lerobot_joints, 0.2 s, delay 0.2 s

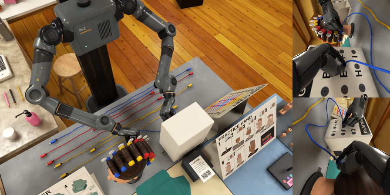R joints 38 49 -66 85 -22 -9 35, 675 -109 112, 74 -7 -67, 27 94 20, 0, tips 16 34 123, 24 56 124, 6 45 63, -14 43 57. L joints 29 47 -54 94 11 -16 -6, 669 121 121, 73 7 -68, -28 94 -20, 0, tips 14 -34 123, 24 -56 124, 6 -45 64, -14 -43 56. Torso joints 711. Camera 1031 -274 1196, -45 29 -84, 56 83 -1
{"right_j1.pos": 37.9, "right_j2.pos": 49.1, "right_j3.pos": -66.2, "right_j4.pos": 84.9, "right_j5.pos": -21.7, "right_j6.pos": -9.2, "right_j7.pos": 34.9, "right_grip.pos": 0, "right_thumb_x.pos": 15.9, "right_thumb_y.pos": 34.4, "right_thumb_z.pos": 122.8, "right_index_x.pos": 24.3, "right_index_y.pos": 56.4, "right_index_z.pos": 124.4, "right_middle_x.pos": 5.6, "right_middle_y.pos": 45.0, "right_middle_z.pos": 63.5, "right_ring_x.pos": -13.6, "right_ring_y.pos": 43.2, "right_ring_z.pos": 56.5, "left_j1.pos": 29.1, "left_j2.pos": 46.6, "left_j3.pos": -53.8, "left_j4.pos": 93.8, "left_j5.pos": 11.0, "left_j6.pos": -16.5, "left_j7.pos": -6.2, "left_grip.pos": 0, "left_thumb_x.pos": 13.8, "left_thumb_y.pos": -34.5, "left_thumb_z.pos": 122.7, "left_index_x.pos": 24.3, "left_index_y.pos": -55.8, "left_index_z.pos": 124.1, "left_middle_x.pos": 5.6, "left_middle_y.pos": -44.9, "left_middle_z.pos": 63.8, "left_ring_x.pos": -13.5, "left_ring_y.pos": -42.5, "left_ring_z.pos": 56.2, "t1.pos": 710.7}

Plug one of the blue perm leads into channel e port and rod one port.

{"right_j1.pos": 37.9, "right_j2.pos": 50.7, "right_j3.pos": -66.8, "right_j4.pos": 87.4, "right_j5.pos": -21.3, "right_j6.pos": -10.5, "right_j7.pos": 35.2, "right_grip.pos": 4, "right_thumb_x.pos": 15.8, "right_thumb_y.pos": 31.3, "right_thumb_z.pos": 122.8, "right_index_x.pos": 24.5, "right_index_y.pos": 59.2, "right_index_z.pos": 124.8, "right_middle_x.pos": 5.6, "right_middle_y.pos": 45.1, "right_middle_z.pos": 63.4, "right_ring_x.pos": -13.5, "right_ring_y.pos": 43.3, "right_ring_z.pos": 56.5, "left_j1.pos": 28.4, "left_j2.pos": 47.4, "left_j3.pos": -53.4, "left_j4.pos": 95.9, "left_j5.pos": 10.6, "left_j6.pos": -17.5, "left_j7.pos": -5.9, "left_grip.pos": 4, "left_thumb_x.pos": 14.1, "left_thumb_y.pos": -31.4, "left_thumb_z.pos": 122.9, "left_index_x.pos": 24.5, "left_index_y.pos": -58.6, "left_index_z.pos": 124.5, "left_middle_x.pos": 5.6, "left_middle_y.pos": -45.0, "left_middle_z.pos": 63.8, "left_ring_x.pos": -13.4, "left_ring_y.pos": -42.6, "left_ring_z.pos": 56.2, "t1.pos": 710.9}
